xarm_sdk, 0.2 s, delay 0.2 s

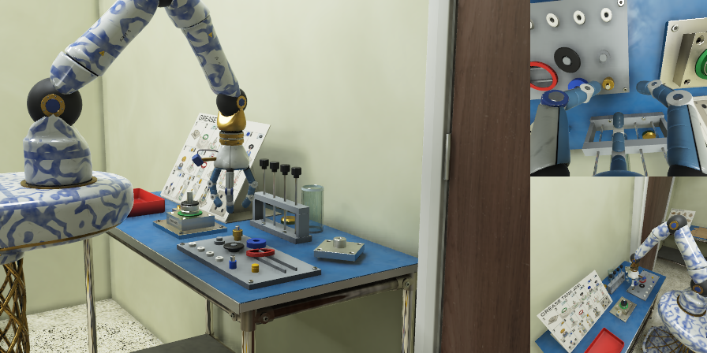R 469 -25 89, -1 1 -100, 56 83 1, 58, tips 0 -37 147, 32 19 147, -32 18 147. Base. Camera -327 -1491 472, 51 84 -19, 85 -52 0
arm.set_servo_cartesian([469.0, -25.0, 89.0, 179.5, -0.7, 146.3])
arm.set_gripper_position(346)
arm.move_thumb(0.0, -37.0, 146.9)
arm.move_index(32.1, 18.6, 146.8)
arm.move_middle(-31.8, 18.1, 146.7)
base.move(0.0, 0.0, 0.0)

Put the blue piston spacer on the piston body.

arm.set_servo_cartesian([484.2, -104.4, 60.2, 179.5, 0.0, 166.2])
arm.move_thumb(0.0, -36.3, 146.8)
arm.move_index(32.2, 18.7, 146.8)
arm.move_middle(-32.7, 19.0, 146.6)
base.move(0.0, 0.1, 0.0)
